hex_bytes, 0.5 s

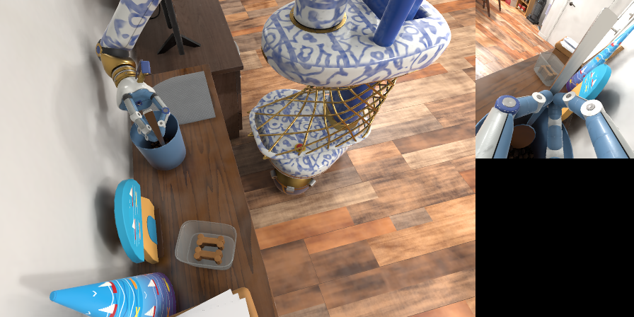R -209 480 355, 48 25 -84, -86 -4 -51, 0, tips 0 -12 145, 4 4 146, -6 4 146. Camera 633, -3 86 51, 100 4 0

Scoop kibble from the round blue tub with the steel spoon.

800800800800800800BD1800800800800800800800800800
